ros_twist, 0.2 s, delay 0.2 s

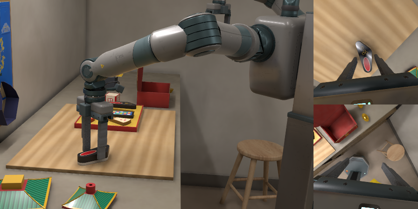R 504 -134 320, 0 0 -100, 0 -100 0, 128. L 218 769 42, 0 0 -100, -100 -1 0, 68. Base. Camera -803 1483 545, 70 -67 -27, -68 -73 5

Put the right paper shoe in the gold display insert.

right_twist: {linear: {x: 0.000, y: 0.000, z: 0.000}, angular: {x: 0.00, y: 0.00, z: 0.00}}
right_gripper: {position: 0.128}
left_twist: {linear: {x: 0.000, y: 0.000, z: 0.000}, angular: {x: 0.00, y: 0.00, z: 0.02}}
left_gripper: {position: 0.068}
cmd_vel: {linear: {x: 0.000, y: 0.000}, angular: {z: 0.00}}
